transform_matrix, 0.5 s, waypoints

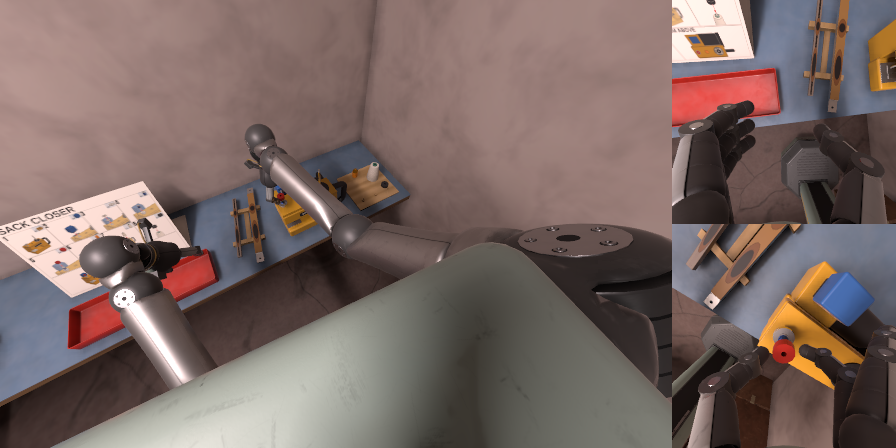R 654 -56 221, 0 -2 -100, 72 -69 1, 34, tips 0 -26 145, 23 99 132, 0 25 146, -23 100 132. L 524 264 252, 40 -4 -92, -9 -100 1, 68, tips 0 44 145, 23 -42 147, 0 -42 147, -23 -42 147. Base. Camera 118 -28 842, 47 -22 -85, -41 -91 0
right matrix: 0.689 0.725 0.003 0.654 0.725 -0.689 -0.017 -0.056 -0.010 0.014 -1.000 0.221; gripper: 0.034; thumb: 0.000 -0.026 0.145; index: 0.023 0.099 0.132; middle: 0.000 0.025 0.146; ring: -0.023 0.100 0.132
left matrix: 0.911 -0.093 0.401 0.524 -0.083 -0.996 -0.043 0.264 0.403 0.006 -0.915 0.252; gripper: 0.068; thumb: 0.000 0.044 0.145; index: 0.023 -0.042 0.147; middle: 0.000 -0.042 0.147; ring: -0.023 -0.042 0.147
base: 0.000 0.000 0.000

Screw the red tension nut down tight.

right matrix: -0.353 0.935 0.006 0.653 0.935 0.353 -0.013 -0.056 -0.014 0.001 -1.000 0.221; index: 0.023 0.103 0.129; middle: 0.000 0.025 0.147; ring: -0.023 0.103 0.129
left matrix: 0.911 -0.093 0.401 0.524 -0.083 -0.996 -0.042 0.264 0.403 0.005 -0.915 0.252; gripper: 0.069; thumb: 0.000 0.045 0.145
